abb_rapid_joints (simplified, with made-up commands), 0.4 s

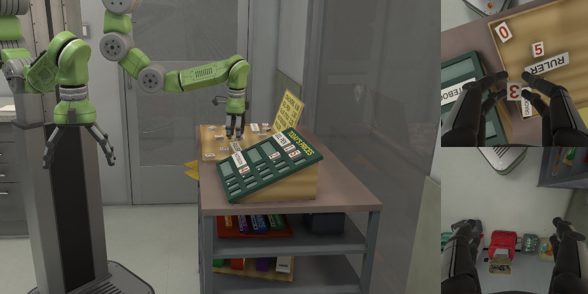R joints 4 -16 76 53 119 149 62, 494 -229 210, 0 0 -100, 61 80 0, 126, tips 18 -74 147, 18 74 147, -18 74 147, -18 -74 147. L joints 37 -10 46 69 126 134 32, 391 456 104, -5 6 -100, -49 87 8, 22, tips 18 19 147, 18 -19 147, -18 -20 147, -18 20 147. Torso joints 844. Base. Camera 1389 -689 565, -65 69 -32, 73 69 1
T_ROB_R: MoveAbsJ [4.4,-15.7,76.1,52.6,119.1,148.7,62.1], v10, fine, tool0;
T_ROB_R: g_MoveTo 126.1;
T_ROB_R: Set_thumb [18.4,-73.8,146.7];
T_ROB_R: Set_index [18.4,73.7,146.7];
T_ROB_R: Set_middle [-18.4,73.7,146.7];
T_ROB_R: Set_ring [-18.4,-73.7,146.7];
T_ROB_L: MoveAbsJ [36.9,-9.7,46.1,68.8,125.8,133.8,31.9], v10, fine, tool0;
T_ROB_L: g_MoveTo 21.8;
T_ROB_L: Set_thumb [18.4,19.0,146.7];
T_ROB_L: Set_index [18.4,-18.8,146.8];
T_ROB_L: Set_middle [-18.4,-20.1,146.9];
T_ROB_L: Set_ring [-18.4,20.2,147.1];
Set_torso [844.0];
Set_base [0.0,0.0,0.0];

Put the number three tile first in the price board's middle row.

T_ROB_R: Set_ring [-18.4,-73.6,146.7];
T_ROB_L: MoveAbsJ [23.3,-3.3,39.0,71.7,128.6,129.6,57.7], v300, fine, tool0;
T_ROB_L: g_MoveTo 22.5;
T_ROB_L: Set_thumb [18.4,19.2,146.7];
T_ROB_L: Set_index [18.4,-19.6,146.2];
T_ROB_L: Set_middle [-18.4,-16.1,145.9];
T_ROB_L: Set_ring [-18.4,16.2,145.1];
